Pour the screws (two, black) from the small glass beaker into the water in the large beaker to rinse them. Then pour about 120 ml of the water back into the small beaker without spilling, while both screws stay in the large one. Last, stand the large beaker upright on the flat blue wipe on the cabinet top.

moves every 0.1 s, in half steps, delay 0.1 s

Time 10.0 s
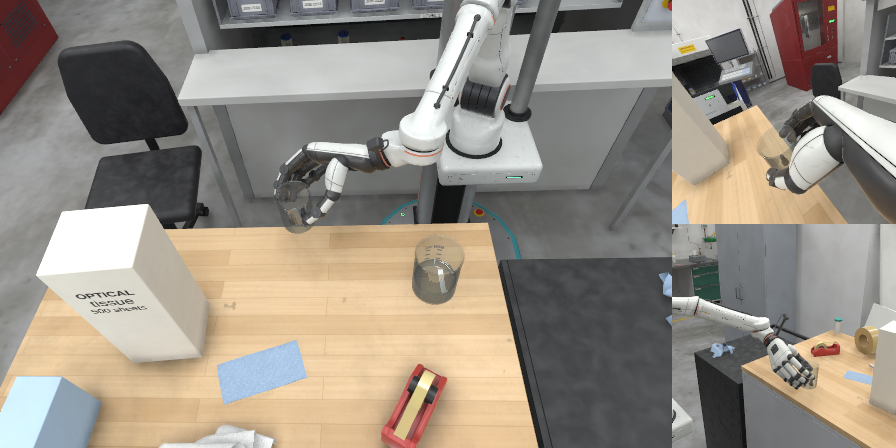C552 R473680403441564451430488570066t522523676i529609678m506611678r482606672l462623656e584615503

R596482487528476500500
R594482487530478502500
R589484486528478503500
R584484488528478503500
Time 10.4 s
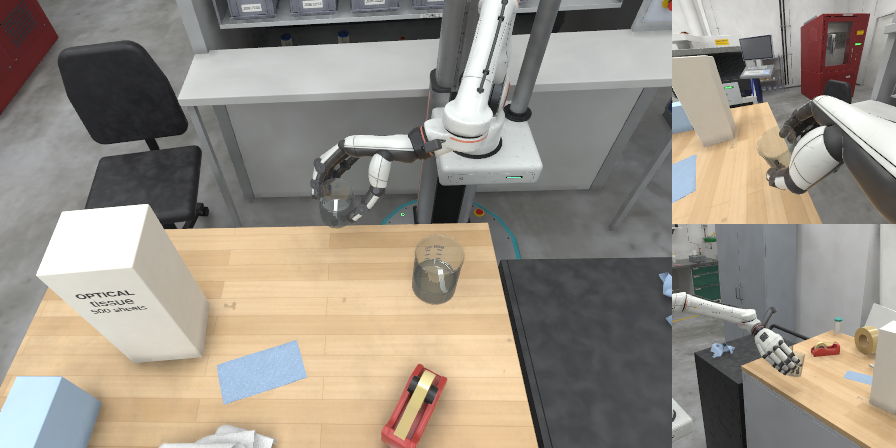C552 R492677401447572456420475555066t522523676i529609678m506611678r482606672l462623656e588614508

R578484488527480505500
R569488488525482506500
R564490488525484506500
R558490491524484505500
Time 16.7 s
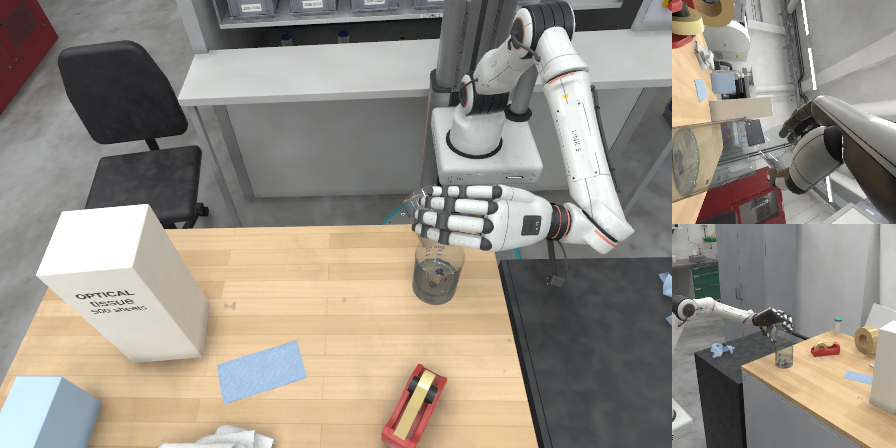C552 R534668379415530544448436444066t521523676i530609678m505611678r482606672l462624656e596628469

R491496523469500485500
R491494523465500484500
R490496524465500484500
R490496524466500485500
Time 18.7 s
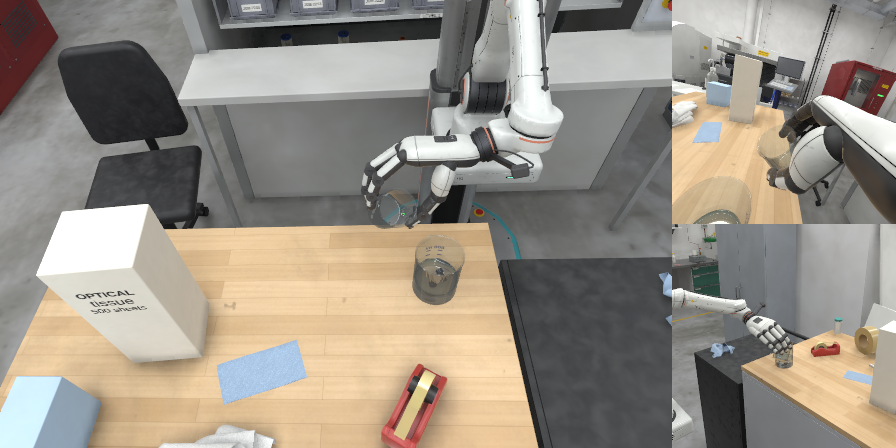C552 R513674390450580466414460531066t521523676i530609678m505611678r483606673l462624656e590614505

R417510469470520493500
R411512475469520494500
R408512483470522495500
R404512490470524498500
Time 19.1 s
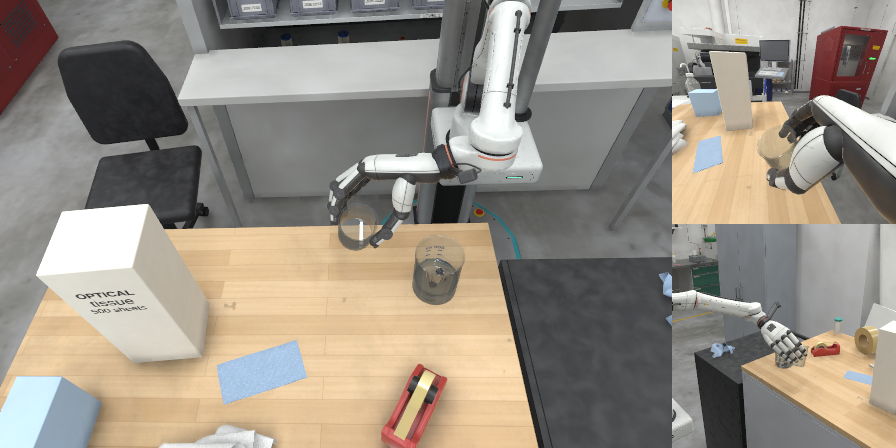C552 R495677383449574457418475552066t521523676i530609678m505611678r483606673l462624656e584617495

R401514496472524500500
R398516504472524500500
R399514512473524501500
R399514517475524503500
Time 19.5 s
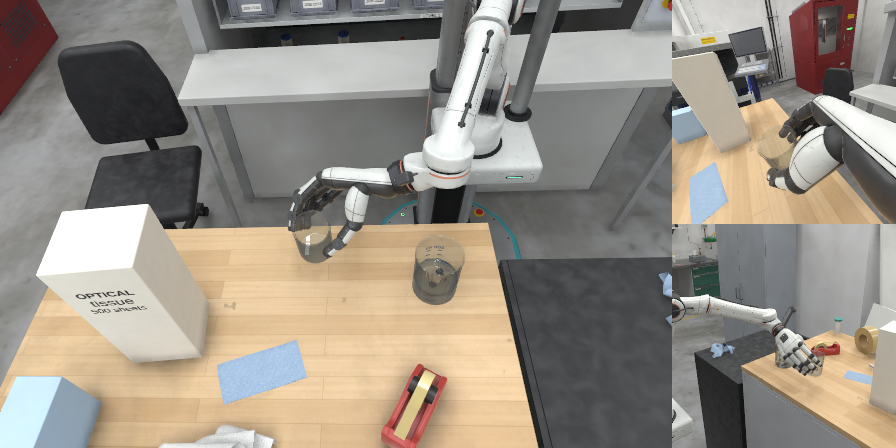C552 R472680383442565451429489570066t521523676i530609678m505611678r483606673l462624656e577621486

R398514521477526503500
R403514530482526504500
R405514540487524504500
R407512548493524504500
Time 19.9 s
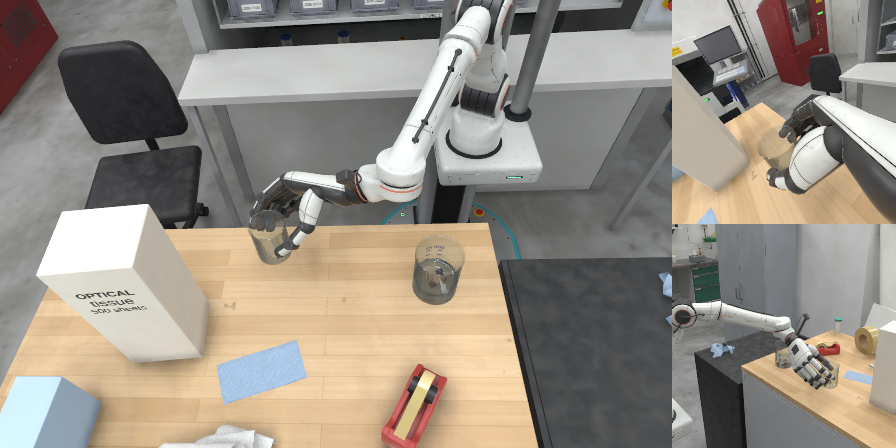C552 R453683387434558453441499581066t521523676i530609678m505611678r483606673l462624656e569625480

R414512556497522503500
R422520557500520503500
R430528554500518503500
R454540536500514503500t502529495i499484497r500495499
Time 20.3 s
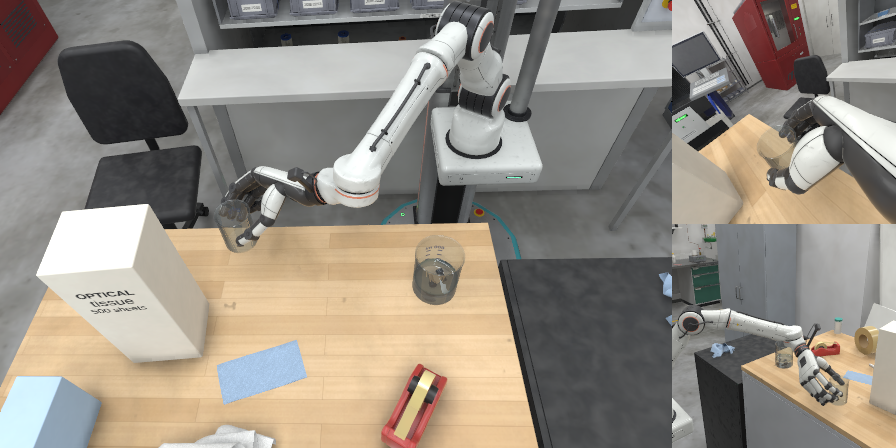C552 R433687399427557462455500589066t521523676i530609678m505611678r483606673l462624656e560631476

R477548520
R497540506
R501526504
R504510504
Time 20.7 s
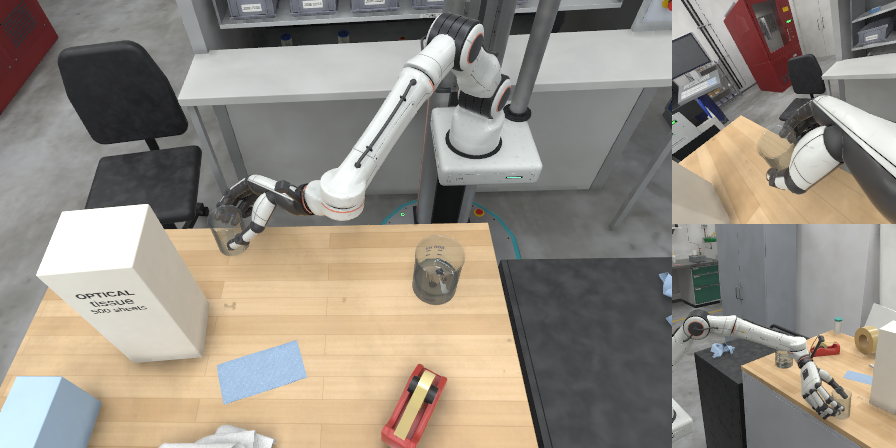C552 R428697402424556466459500591066t522523677i529609678m505611678r482606673l462624656e555635473

hold
R504498501
hold
hold
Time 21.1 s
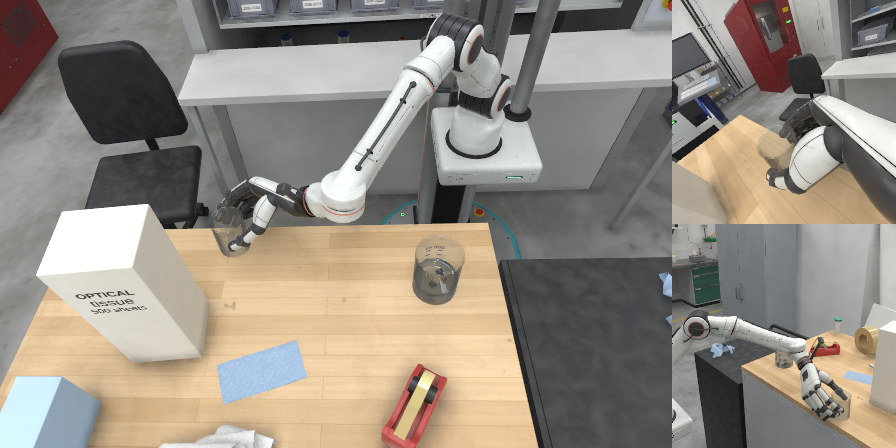C552 R428698403424556466459500591066t522523677i529609678m505611678r482606673l462625656e555635473

hold
hold
R506496503
hold
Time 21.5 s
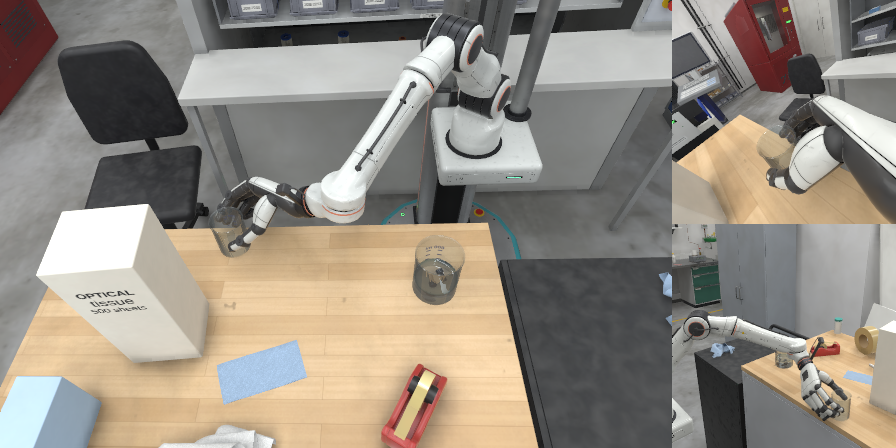C552 R429698403424556466459500591066t522523677i529609678m505611678r482606673l461625656e555635473

hold
hold
R501498501t500522497i500488499m501493499r500497499
R503500503t500507500i500496500m500498500r500499500l500501500
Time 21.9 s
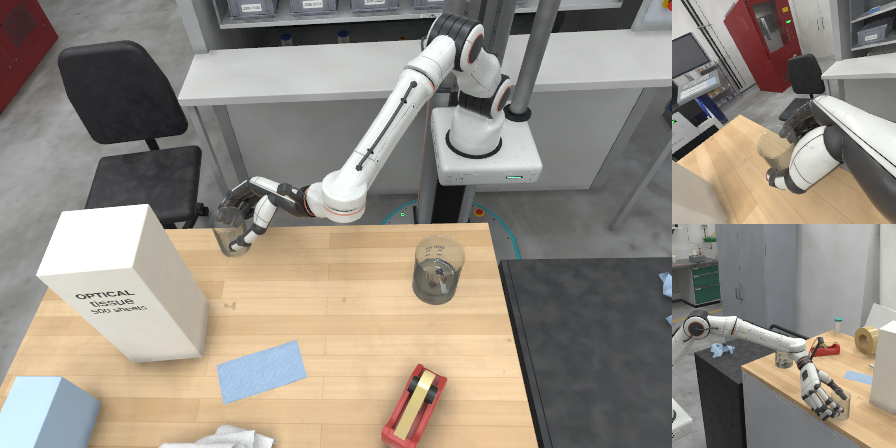C552 R429698403424556466459500591066t522522677i530609678m505611678r482606673l461625656e555635473

R503500503t500499500i500501500m500501500r500501500
Rt500499500i500501500m500501500r500501500l500501500
Rt500499500i500502500m500502500r500502500l500502499
R503496503t500499500i500502500m500502500r500503500l500502499
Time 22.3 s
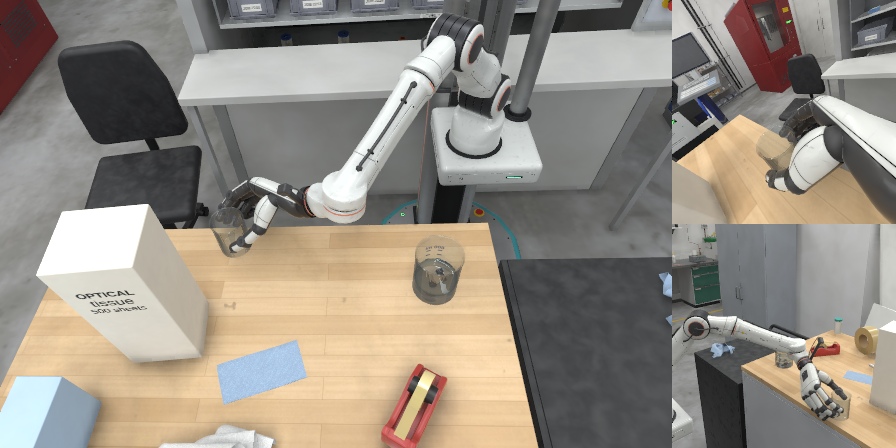C552 R429698403424556466459500591071t522519677i530611678m505612678r482607673l462625656e555635473

R510490507t500496500i500506500m500505500r500507500l500507498
R522480512t500490500i500511500m500510500r500514500l499513495
R535466516t500486500i500515500m500514500r500514500l500511496
R548456520t500484500i500516500m500516500r500519500l499514494
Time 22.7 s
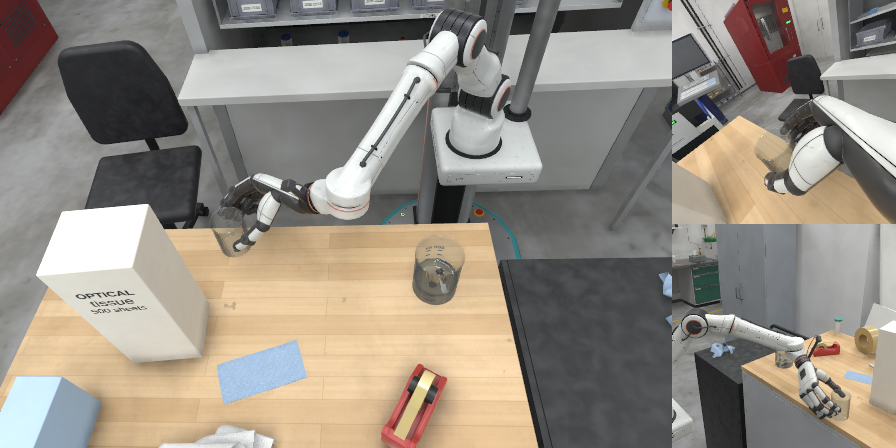C552 R433694405424556466459500591092t522510677i530623678m505623678r482621673l462632653e558632476

R560452528t500484500i500515500m500517500r500518500
R573448532500498497500t500488500i500516499m500517499r500519500l499510495
R583448536500494497500t500489499i500507500l499506497
R586450536500492500500i500503501m500505500r500507499
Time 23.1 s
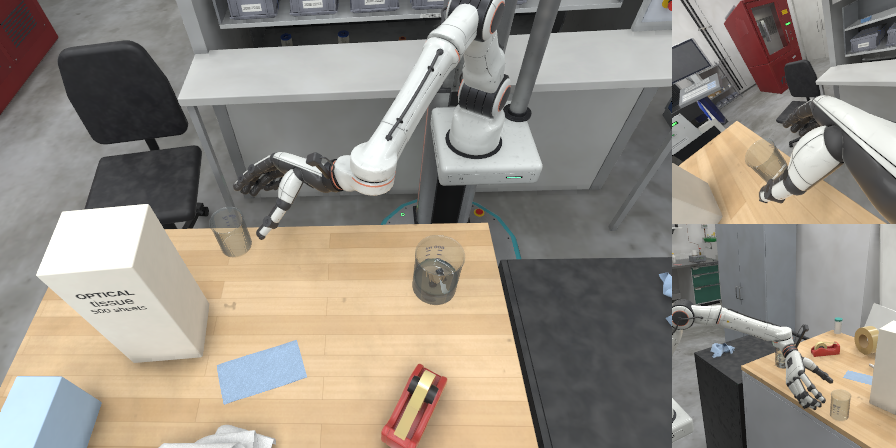C552 R448684411425556464457500590132t522491677i530643678m505645678r482645673l460646647e569622487

R590452538500492500500i500503499
R593456535501492499500i500504499r500501500
R596462529501490499500
R599466521500490497500
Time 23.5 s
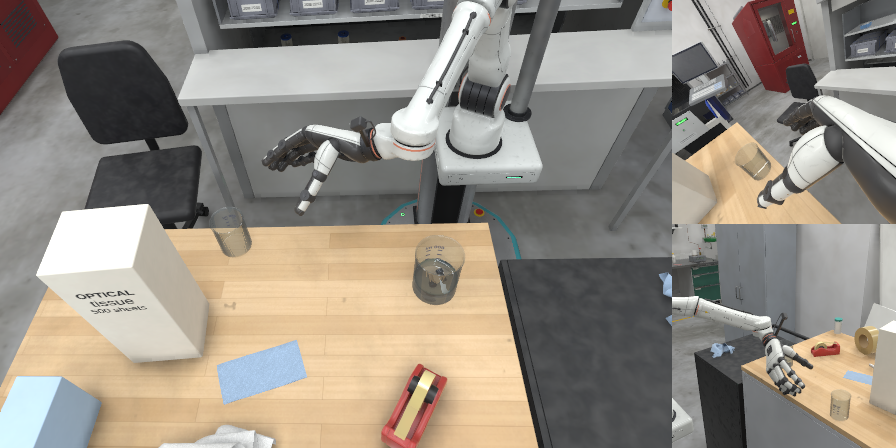C552 R465676417427556460451500587136t522487676i530646677m505646678r482647673l460646646e579616499

R602472513500490497500
R602476504503488497500
R600484497503488497500
R602488490500488497500
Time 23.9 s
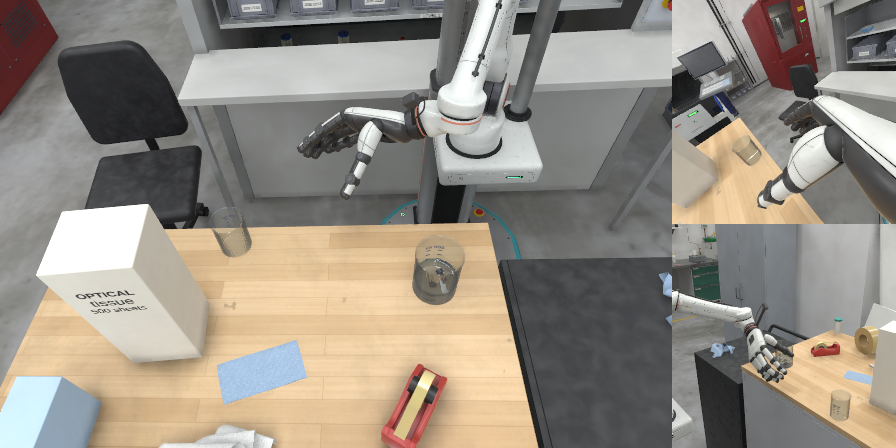C552 R490670419432557454444499583136t522487676i530646677m505646678r482647673l460646646e591613517

R603494483500488497500l500499500
R601496477501486499500
R597500470501486499500
R597506464500486497500
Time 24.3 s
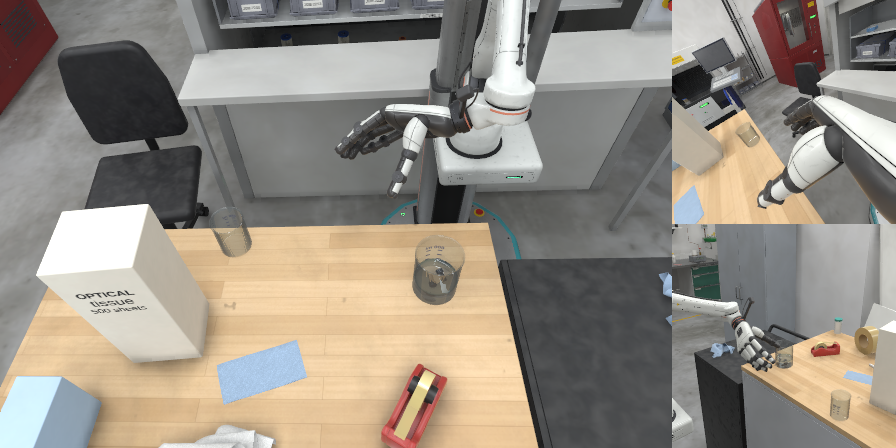C552 R513669414436557448437499577136t522487676i530646677m505646678r482647673l461641649e593613523

R592512457500486497500l499504498
R590518452500486497500
R584522443500486497500l499504498
R577528439500488497500
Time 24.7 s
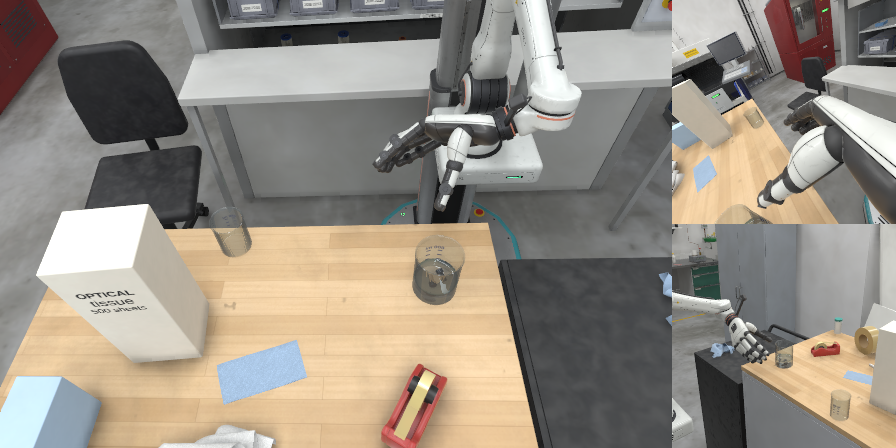C552 R532672404441558443430500572136t522487676i530646677m505646678r482647673l461643648e592613519

R571532436501488499500
R564532437501488499500
R554530444499490499500
R543522455499492499500
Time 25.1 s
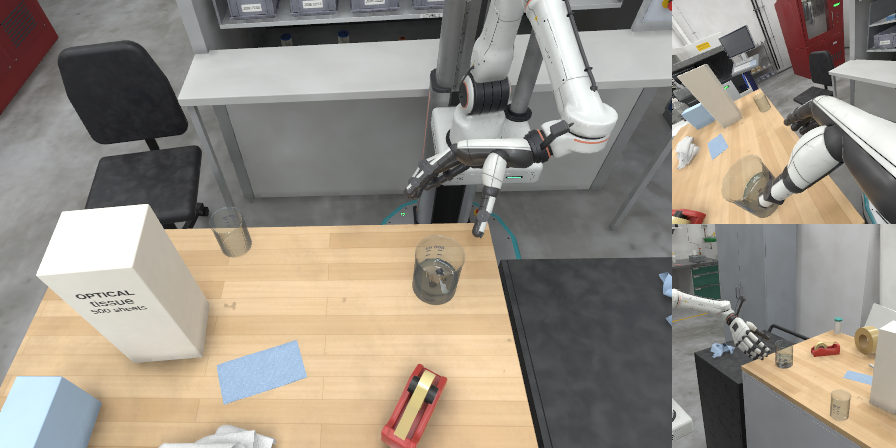C552 R547679391445558440426499567136t522487676i530646677m505646678r482647673l461644648e594614507

R529514469499492499500
R520510480
R509504492
hold
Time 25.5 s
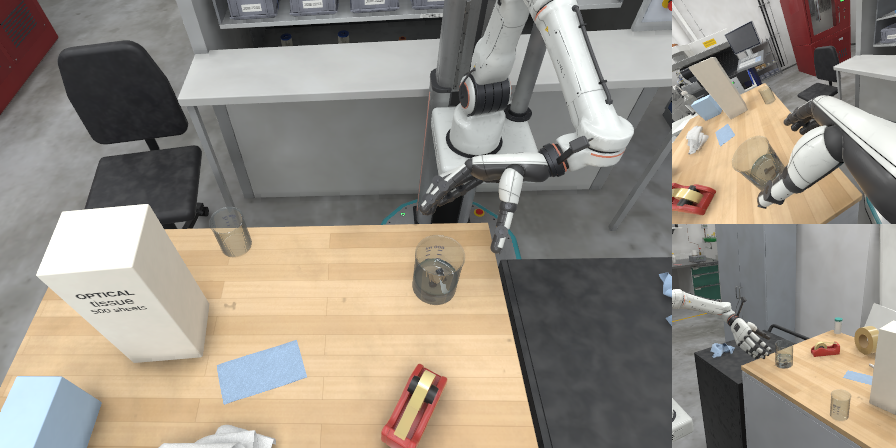C552 R552682386447558438424500565136t522487676i530646677m505646678r482647673l461644648e595615503

R499498501501498499500
hold
hold
hold
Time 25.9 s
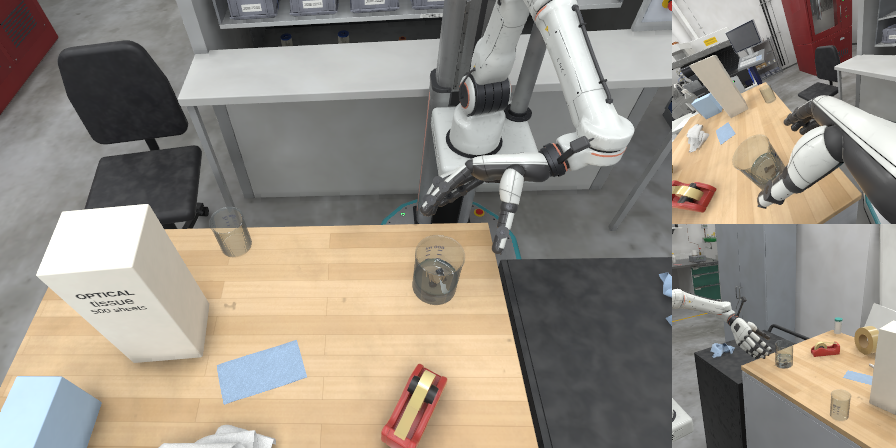C552 R552682386448559438423500564136t522487676i530646677m505646678r482647673l461644648e595615503

hold
R499500501
R496500501
hold
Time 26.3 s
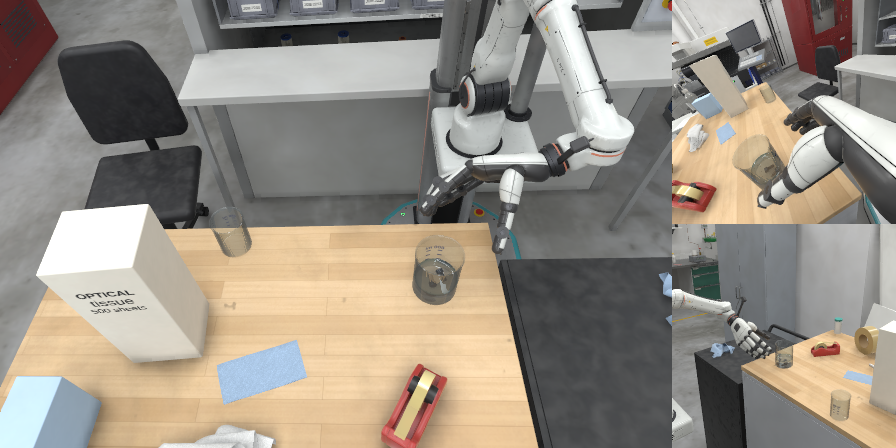C552 R551682386448559438423500564136t522487676i530646677m505646678r482647673l461644648e595615503

hold
hold
R493506496t500507501i500492501m500495500r500495500l500495502
R486514486t500513501i500487501m500489500r500489500l500491504
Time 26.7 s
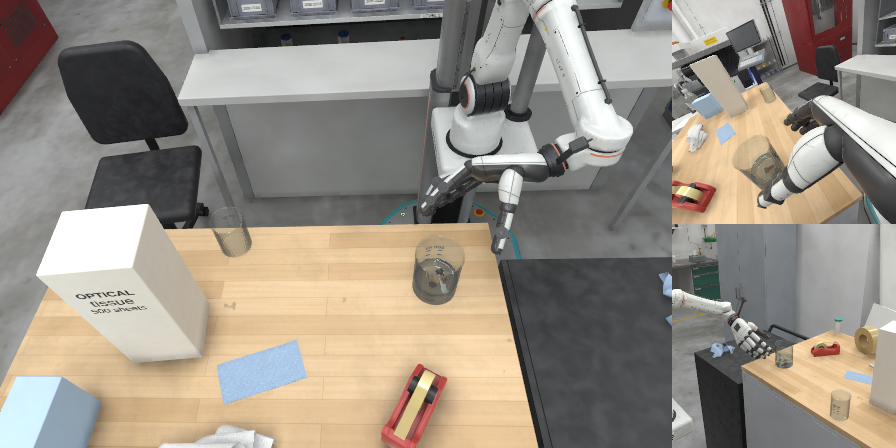C552 R551682386448559438423500564136t522488676i530646678m505646678r482647673l461644648e595615503

R476524476t499513500i500488500m500488500r500489500l500490504
R469532469t499509500i500492500m500489500r500489500
R467538463t500505500i500498500m500498500
R464540460t500501500i500499500m500499500r500499500
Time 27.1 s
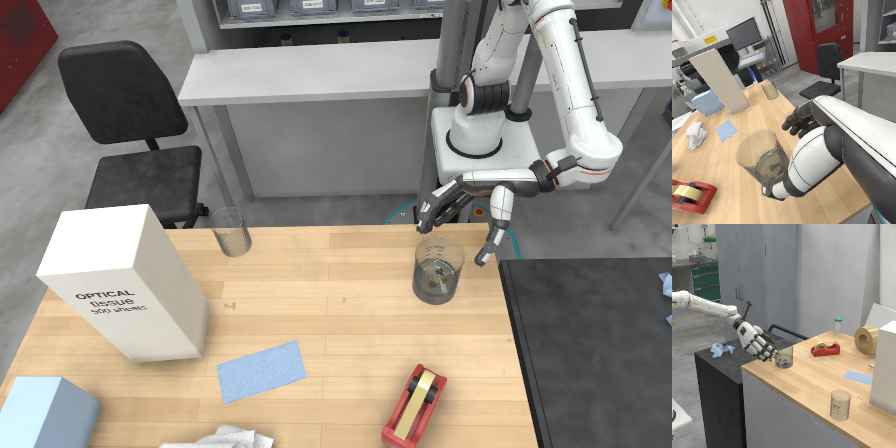C552 R545689379448559438424500564106t521504677i530630678m505631678r482631673l462627655e595617495

R468538464t500503500i500499500m500499500r500499500
R471532470t500513500i500493500m500495499
R480520480t500500499i500501500m500499500
R486512489t500495499i500501499m500499500
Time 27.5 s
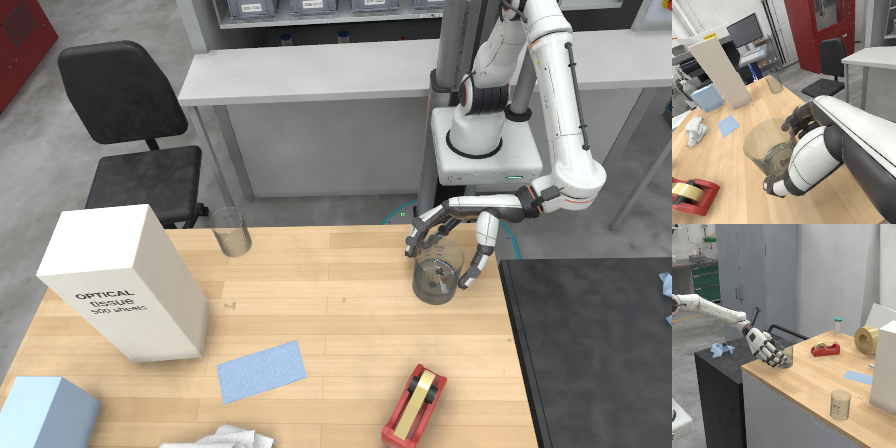C552 R539696371448559438423500564095t521511677i530627678m505629678r482630673l462627655e594619486

R493504496i500502500
Rt500497500
R500498503
hold
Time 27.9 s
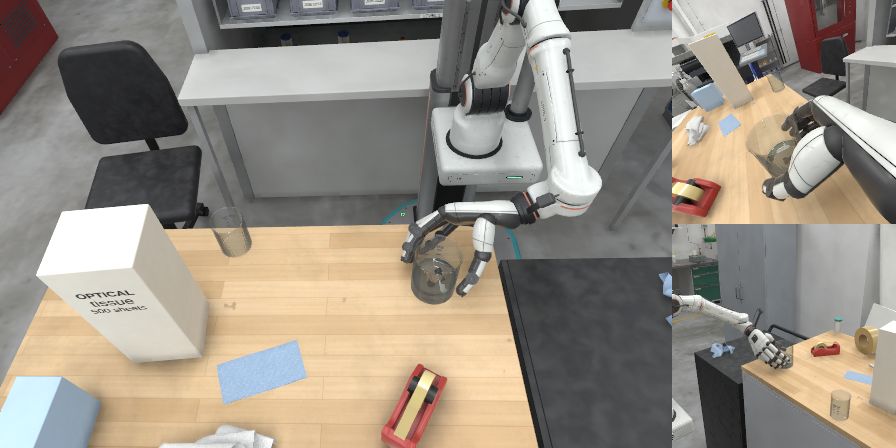C552 R538697371448559438423500564104t521504676i530629678m505629678r482630673l462627655e594620485

hold
hold
R497498503t500507500i500497499m500495500r500495500l499497500
R496498504l499497500
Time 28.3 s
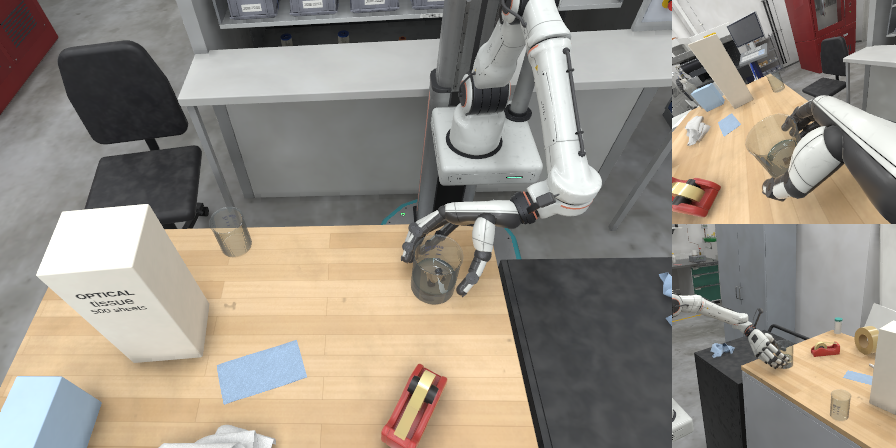C552 R538697371448559438423500564101t521506676i530628678m505627678r482628673l462624656e593620485

Rt500506500i500496500m500495500r500495500
Rt500505500i500493500m500495500r500495500l499504498
Rt500501500m500495500r500495500
Ri500494500m500495500r500495500l499506498
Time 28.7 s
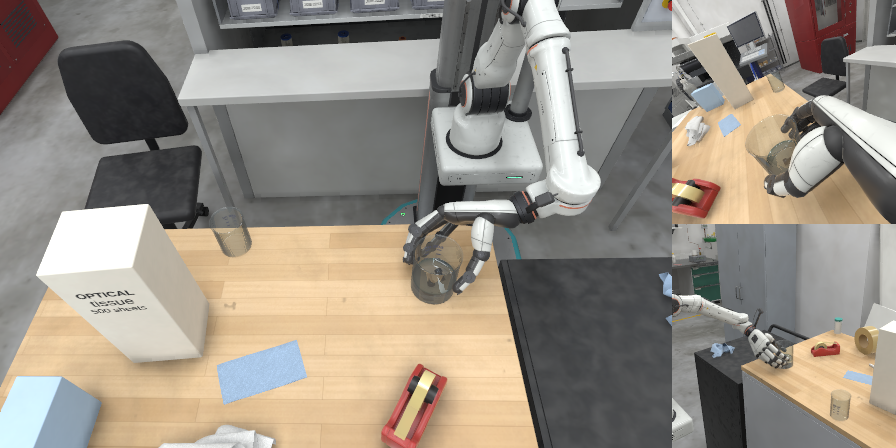C552 R538697371448559438423500564088t521512676i530621678m505620678r482621673l462619657e593620485

Rt500502500i500499500m501500500r500494500l499510497
Rt501514500i500495500m500499500l498509498
Rt501525499i500490500m500496500
Rt502531497i500485499m500492499l499502499
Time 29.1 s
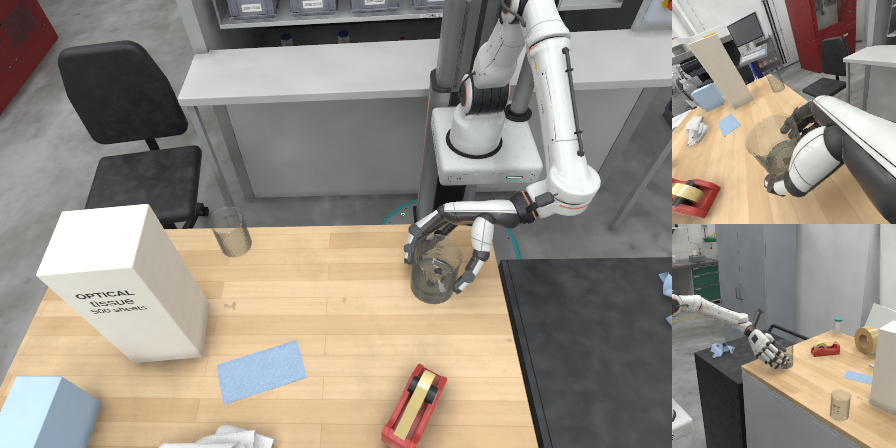C552 R538697371448559438423500564085t521514677i530620678m506620678r483616673l461627655e593620485

Ri499484499r500496500l500499500
R500496503t501529496i499482499m500489498l500498501
R500486503l500498501
R497470503r500496499
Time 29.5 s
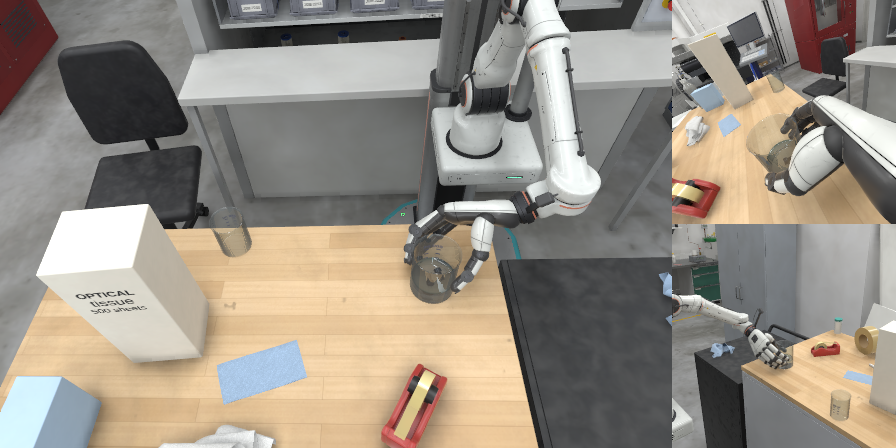C552 R538697371448559438423500564084t521515677i529620678m505620678r482616673l461625656e593620486

R489452508497502500500l500501500
R474444519500506500500
R449454533500510500500
R426472544500512500500
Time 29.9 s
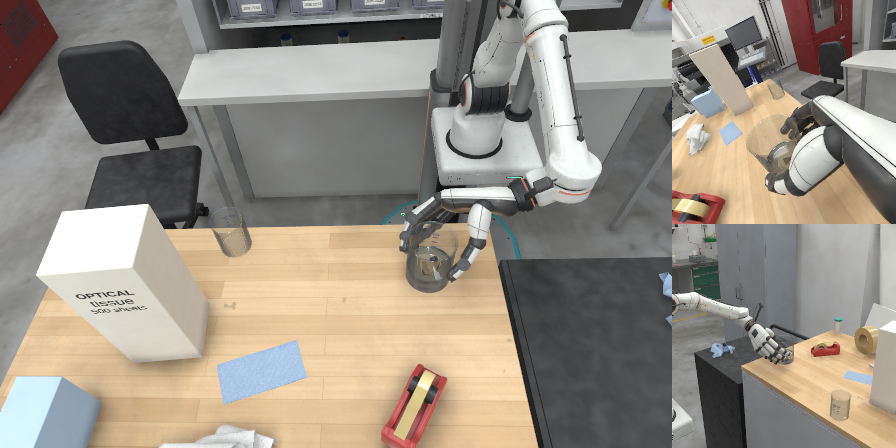C552 R532687375446559440426500567084t521515677i529619678m505619678r482615672l461625656e592618490

R412486553500514500500
R407490557501516501500
R409494555506518503500
R410492554508518503500
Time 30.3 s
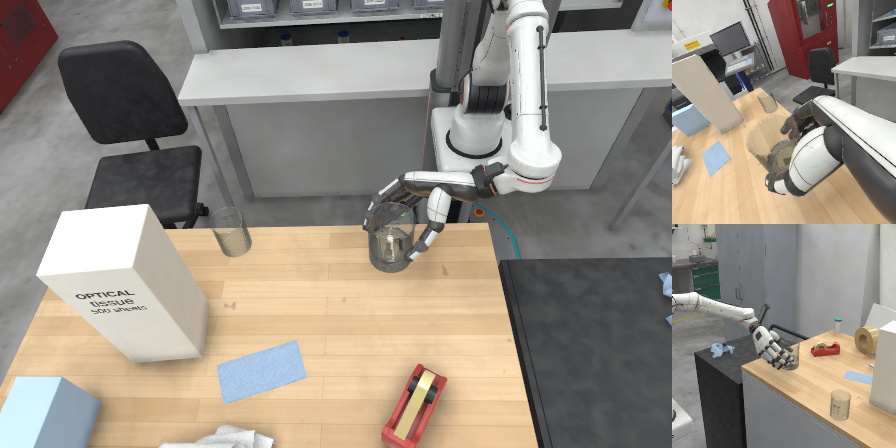C552 R512685386439560447433498575084t521515677i529619678m505619678r482615672l461625656e588617494

R409492553511518503500
R410492554514518503500
R407492554517518503500
R409492553517518503500
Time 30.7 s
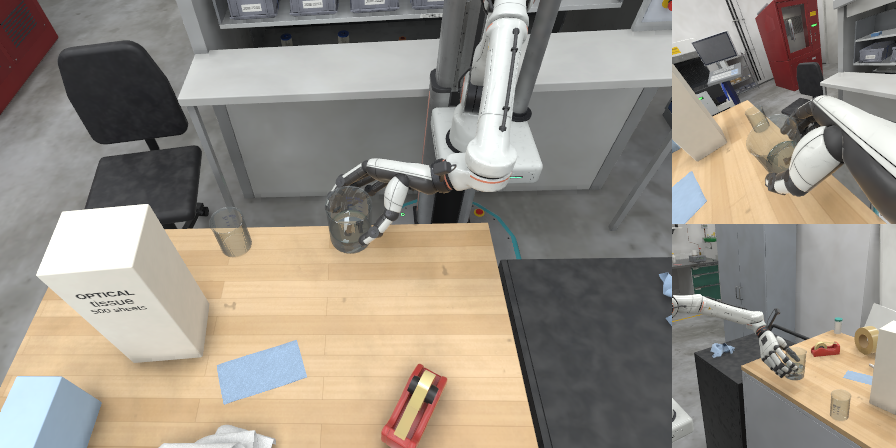C552 R491684397433564461443489581084t521515677i529619678m505619678r482615672l461625656e583618492

R409494553517518503500
R410494548518516502500
R409492550521518502500
R407492551523518500500
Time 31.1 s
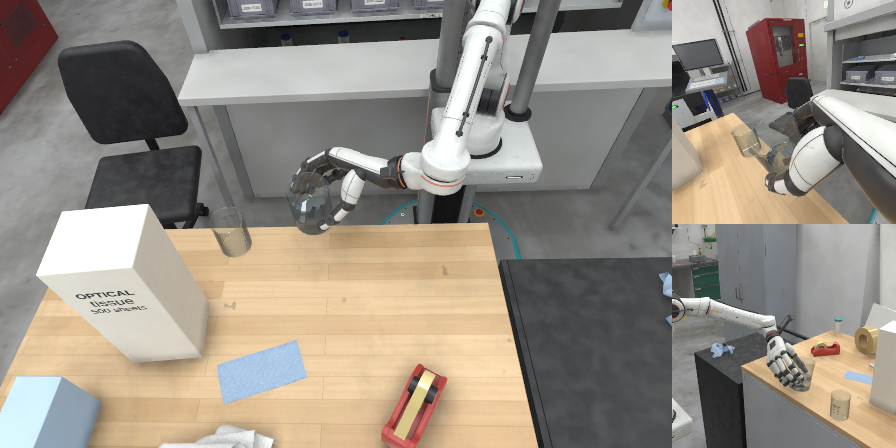C552 R470684409429568480454477586084t521514677i529619678m505619678r482615672l461625656e576621486

R409494550523516500500
R409492550524516499500
R407492548527516499500
R410492543530516499500
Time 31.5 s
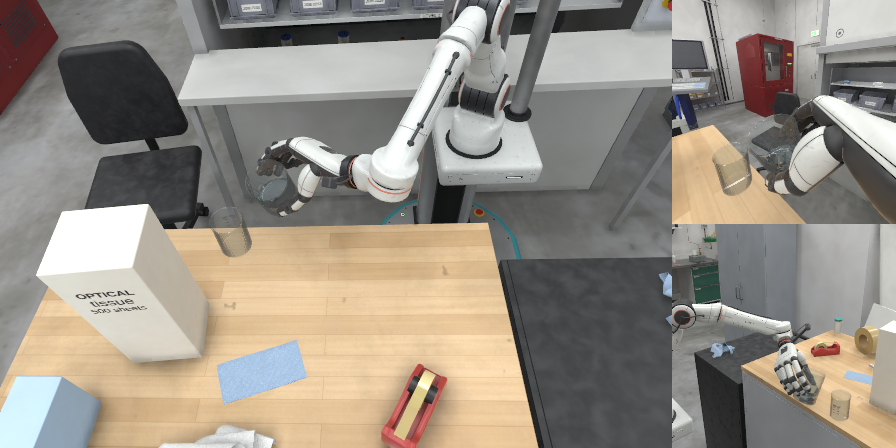C552 R450683421430571501463462585084t521514677i529619678m505619678r482615672l461625656e565627479

R420492533533514496500
R436490520534510495500
R459486504533506496500
R477486491530504496500
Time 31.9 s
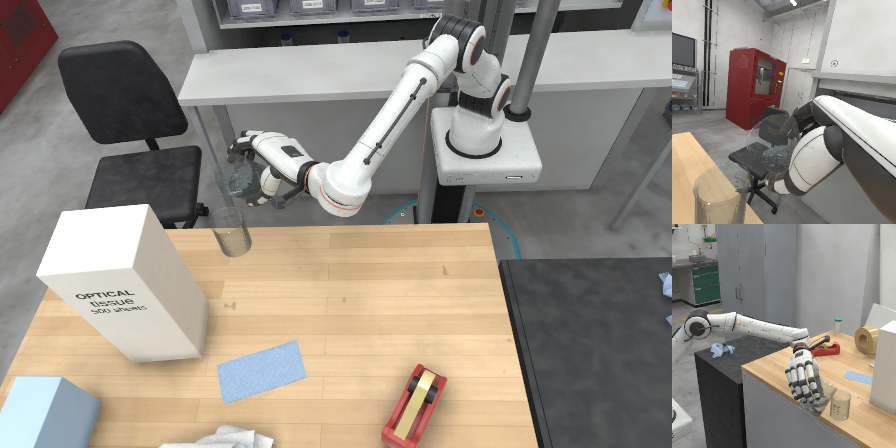C552 R436682427434572522467446577084t521514677i529619678m505619678r482615672l461625656e556636472

R490488484527500496500
R496490484524500496500
R500490489517500497500
R500492494510498499500
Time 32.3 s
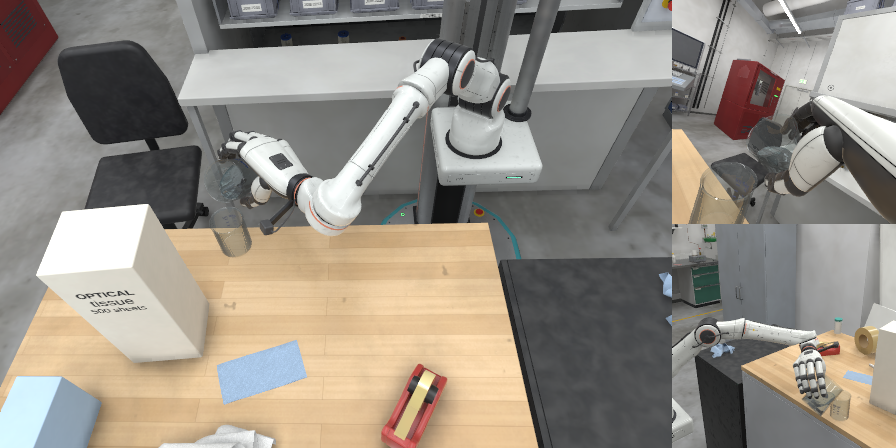C552 R434680424438569537465433566084t521514677i529619678m505619678r482615672l461625656e550646464

R501494499
hold
R503496500
Rt501531496m501491499l500502499
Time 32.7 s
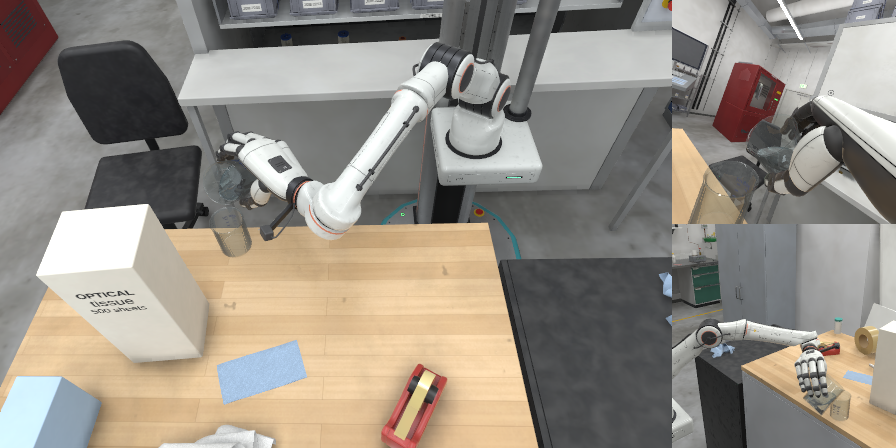C552 R433680423437568538465432564084t521514677i529619678m505619678r482615672l461625656e550646464

hold
hold
hold
hold
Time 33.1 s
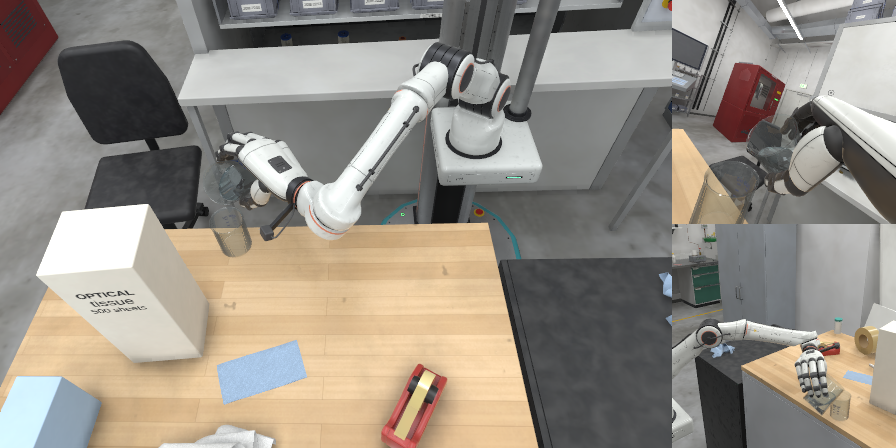C552 R433680423437568538465432564084t521514677i530619678m506619678r482615672l462622656e550646464

hold
R503492500507500499500
R501490496511500497500
R500490492517500495500
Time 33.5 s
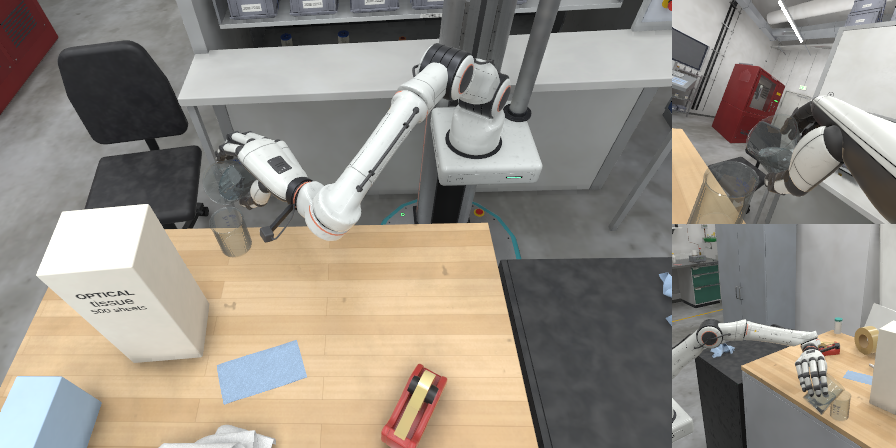C552 R433679423438567541464430561084t521514677i530619678m506619678r482614672l462622656e550647463

R500490492523500495500
R500492492523500495500
R501494493523500495500
R501494496521500496500
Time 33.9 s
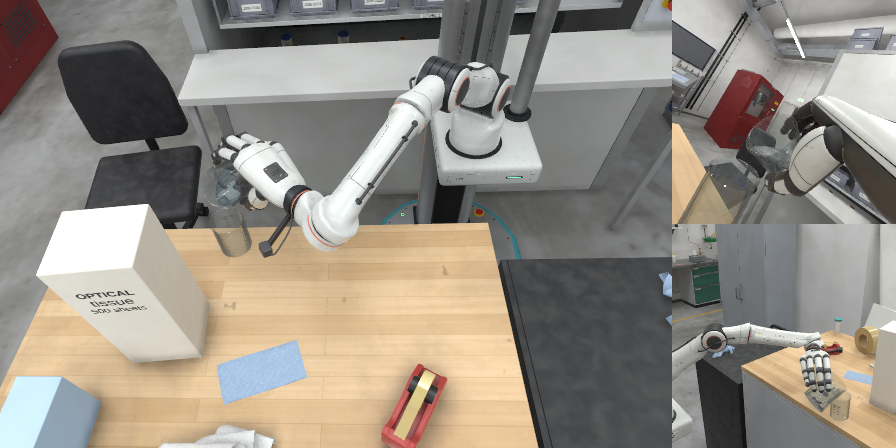C552 R433678421441562552461422549084t521514677i530619678m506619678r482614672l462622656e548653459

R501494496518500496500
R501492499511500497500
R501494499509500497500
R503494500507500499500
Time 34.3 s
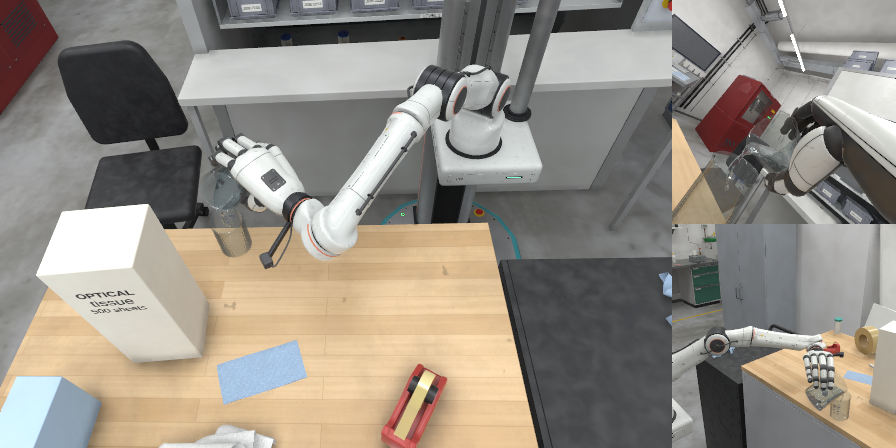C552 R433677421443558558459419541084t521514677i530619678m506619678r482614672l462622656e547656458

R503494500507498499500
R503494500507498499500
R501494499506500500500
R501494499506500500500
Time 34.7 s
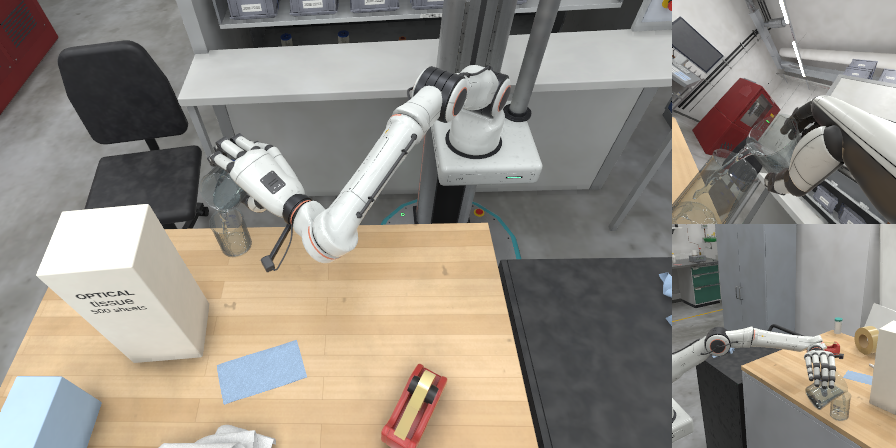C552 R433677420443556561458417536084t521514677i530619678m506619678r482614672l462622656e547657457

R503496500507500499500
R503494500507500499500t500531496r501497500
R501494499507500499500
R501494499507500499500
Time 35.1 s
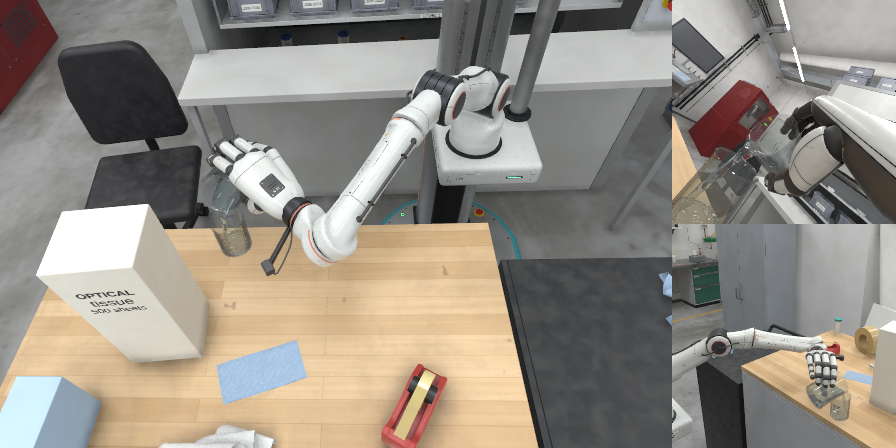C552 R433676420444553563457416532084t521514677i530619678m506619678r483614672l462622656e546658456

R503496500507500499500
R503496500507500499500
R503494500506500497500
R501494499506500497500
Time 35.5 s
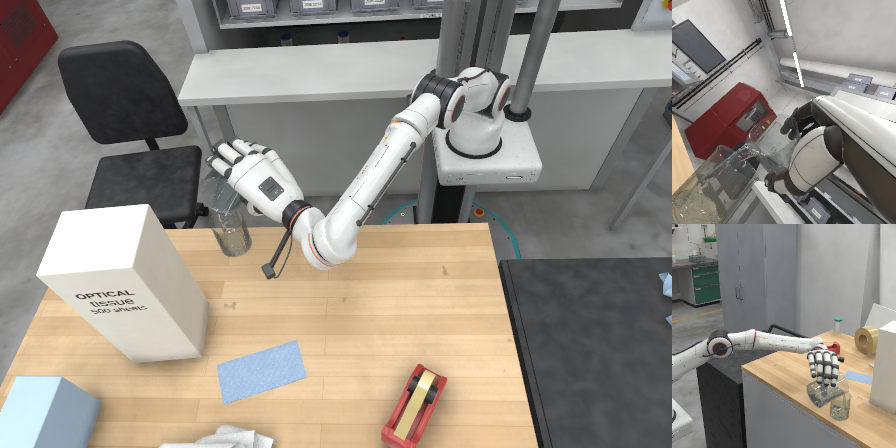C552 R433676419445551566456415528084t521514677i530619678m506619678r483614672l462622656e546659456

R501494499507500499500
R501496499507500499500
R501494501507500499500
R501496501
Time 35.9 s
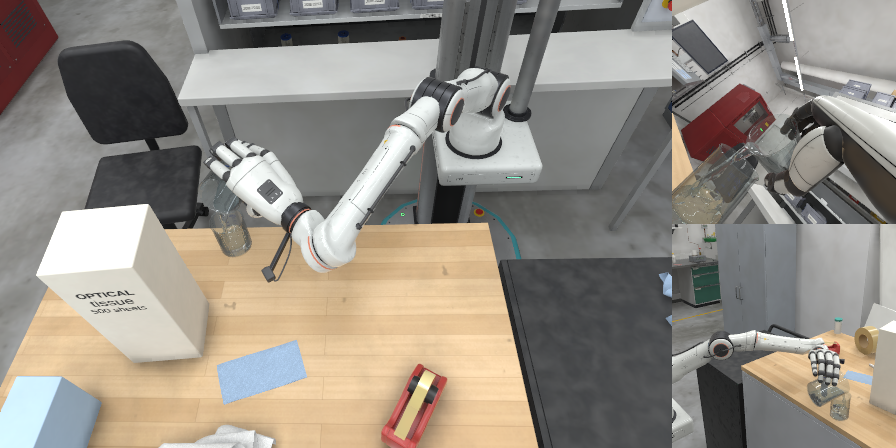C552 R432676419445548568454414524084t521514677i530619678m506619678r483614672l462622656e546661455

R501496501503500500500
hold
hold
R504498504493500501500
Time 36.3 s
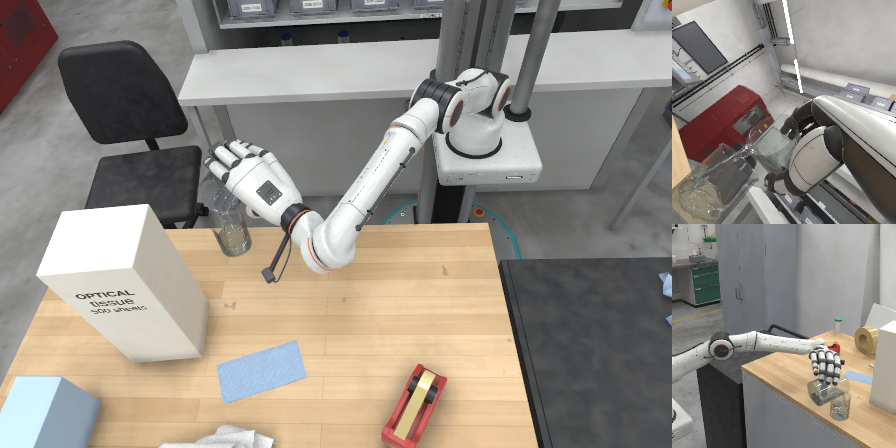C552 R432675419446547569454414523084t521514677i530619678m506619678r483614672l462622656e546661455

R506498509489500503500
R506498511483500505500
R506500511480500505500
R506500509480500505500
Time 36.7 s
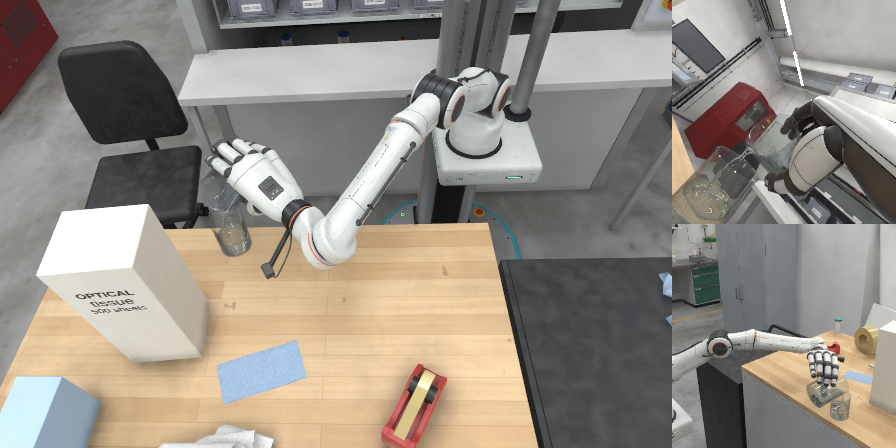C552 R433676420444553563457416532084t521514677i530619678m506619678r483614672l462622656e546658456

R506500509482500504500
R506498509486500503500
R504498507493500501500
R503496503497500500500
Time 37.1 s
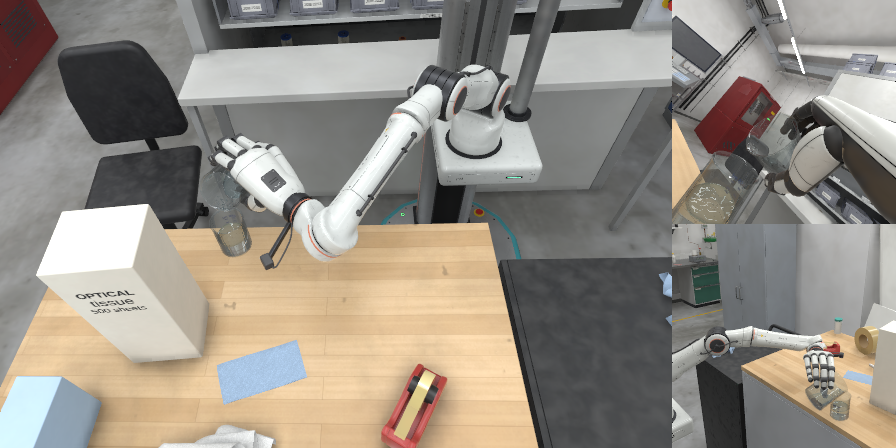C552 R433677421442558557459419541084t521514677i530619678m506619678r483614672l462622656e547655458

hold
hold
hold
hold
